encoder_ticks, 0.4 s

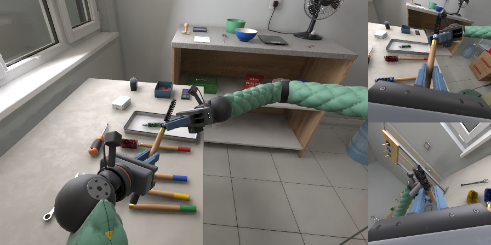R joints 55 55 -58 119 19 -8 86, 800 -119 238, 64 76 10, 68 -50 -53, 24. L joints 69 33 -63 91 -54 61 -58, 820 -36 199, -17 -91 -37, -98 19 0, 16. Torso joints 505. Camera 680 308 577, 14 -79 -59, -98 -20 4
2677,2674,1387,3398,2260,1955,3027,24,2836,2426,1336,3083,1438,2740,1392,16,505

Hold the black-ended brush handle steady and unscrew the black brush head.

2761,2624,1380,3482,2355,1449,3296,24,2836,2426,1336,3083,1438,2740,1392,0,504
